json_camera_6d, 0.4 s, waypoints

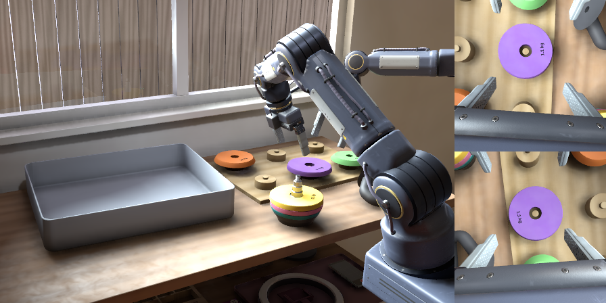R 290 -40 1606, -34 93 14, -49 -30 82, 108. L 181 -20 1548, 31 82 48, 48 30 -82, 108. Base. Camera 629, 2 -94 -34
{"right": {"position": [0.290, -0.040, 1.606], "rotation": [-0.801, -0.214, -0.560, -0.490, -0.304, 0.817], "gripper": 0.108}, "left": {"position": [0.181, -0.020, 1.548], "rotation": [0.819, -0.488, 0.302, 0.483, 0.303, -0.821], "gripper": 0.108}, "base": [0.000, 0.000, 0.000]}

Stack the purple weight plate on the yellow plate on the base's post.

{"right": {"position": [0.294, 0.001, 1.639], "rotation": [-0.802, -0.212, -0.559, -0.488, -0.306, 0.817], "gripper": 0.108}, "left": {"position": [0.184, 0.021, 1.581], "rotation": [0.818, -0.490, 0.301, 0.486, 0.309, -0.818], "gripper": 0.108}, "base": [0.000, 0.000, 0.000]}
